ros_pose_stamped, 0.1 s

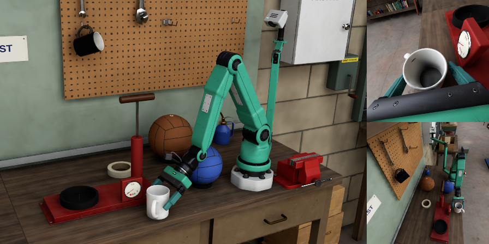R 279 376 58, 46 63 -63, 80 -60 0, 98. Camera -168 1727 845, 25 -91 -33, -96 -27 4
pose: {position: {x: 0.2785, y: 0.3761, z: 0.0578}, orientation: {x: -0.806, y: -0.405, z: -0.386, w: 0.195}}
gripper: {position: 0.0982}

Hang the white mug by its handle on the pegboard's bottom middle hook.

pose: {position: {x: 0.2782, y: 0.3759, z: 0.0578}, orientation: {x: -0.763, y: -0.383, z: -0.465, w: 0.236}}
